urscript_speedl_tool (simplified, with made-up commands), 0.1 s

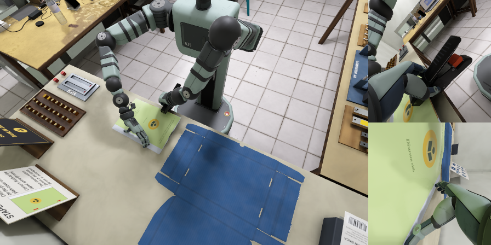R -288 805 355, -28 82 -50, 85 -2 -52, 81, tips 16 -32 88, 20 110 89, 3 110 91, -11 111 88. L -122 761 531, 4 99 12, 83 3 -55, 19, tips 13 -23 104, 18 -55 105, 4 -54 105, -10 -54 102. Base. Camera 1606, -6 87 48, 100 6 0

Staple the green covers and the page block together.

right: speedl(in_tool([-0.100, 0.002, 0.072, 0.00, 0.00, 0.00]), a=5)
right: rq_move(0)
right: set_thumb([0.000, 0.000, 0.000])
right: set_index([0.000, 0.000, 0.000])
right: set_middle([0.000, 0.000, 0.000])
right: set_ring([0.000, 0.000, 0.000])
left: speedl(in_tool([-0.119, 0.014, -0.015, 0.00, 0.00, 0.00]), a=5)
left: rq_move(242)
left: set_thumb([0.000, 0.000, 0.000])
left: set_index([0.000, 0.000, 0.000])
left: set_middle([0.000, 0.000, 0.000])
left: set_ring([0.000, 0.000, 0.000])
set_base([0.000, 0.000, 0.00])
